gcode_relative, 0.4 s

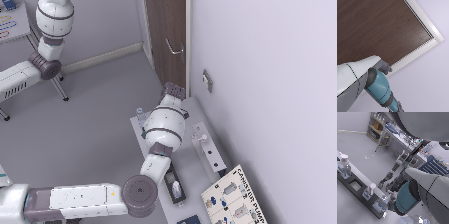R 650 -252 179, 5 1 -100, -98 17 -4, 19, tips 21 37 153, 33 76 154, 9 77 154. L 821 49 771, 30 -96 0, -96 -30 -2, 119, tips 21 14 152, 30 -130 154, 6 -130 154. Camera 312 -803 1458, 31 41 -86, 75 -66 -5

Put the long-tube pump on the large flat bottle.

T1 G91 G1 X-0.8 Y-0.4 Z-11.5 A-0.2 B0.1 C-2.5 S4.5
T1 M100 (thumb) 0.5 -0.9 0.9
T2 G91 G1 X-0.1 Y0.1 Z0.0
